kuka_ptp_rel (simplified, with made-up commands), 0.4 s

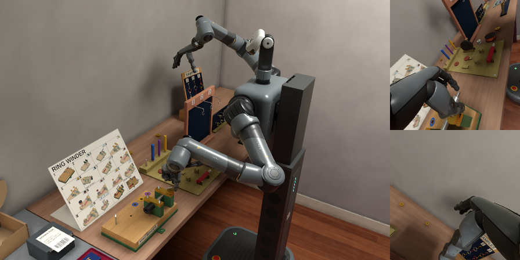R joints 90 61 -45 105 -104 101 -121, 501 -67 432, 0 0 -100, 100 0 0, 96, tips 17 -13 122, 29 106 123, 6 107 125, -18 107 121. L joints -51 28 53 140 93 -86 -51, 219 447 125, 1 -2 -100, -79 61 -2, 18, tips 19 -22 124, 25 -69 125, 6 -44 75, -13 -40 67. Torso joints 657. Base. Camera -501 1527 1069, 44 -76 -47, -85 -52 4

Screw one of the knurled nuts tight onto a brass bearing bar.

R: PTP_REL {A1 0.09, A2 -0.19, A3 -0.11, A4 -0.17, A5 -0.09, A6 0.02, A7 -0.01}
L: PTP_REL {A1 3.42, A2 -0.21, A3 3.82, A4 -6.65, A5 1.39, A6 -5.48, A7 -4.52}
L: GRIP(17.1)
L: SET_thumb({thumb_x -0.4, thumb_y -4.0, thumb_z -0.5})
SET_base({forward -0.1, left 0.0, turn_left 0.05})
